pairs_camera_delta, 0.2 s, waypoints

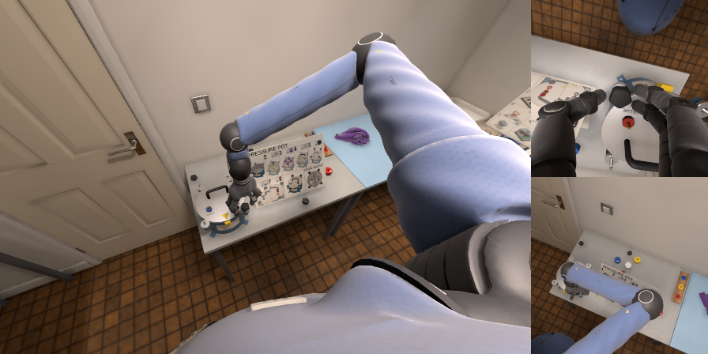R -87 123 848, -1 63 77, -84 41 -35, 44, tips 0 -34 176, 15 32 177, -15 32 178. Base. Head -19 50. Camera 900, 0 -63 -77

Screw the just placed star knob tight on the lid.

position x=+0 y=+0 z=+0 rotation rx=-0.1 ry=-14.6 rz=-18.4 grip=-1 thumb thumb_x=+0 thumb_y=+0 thumb_z=+0 index index_x=+0 index_y=+0 index_z=+0 middle middle_x=+0 middle_y=+1 middle_z=+0 | base forward=+0 left=+0 turn_left=+0.0 | head pan=+0.1 tilt=+0.0
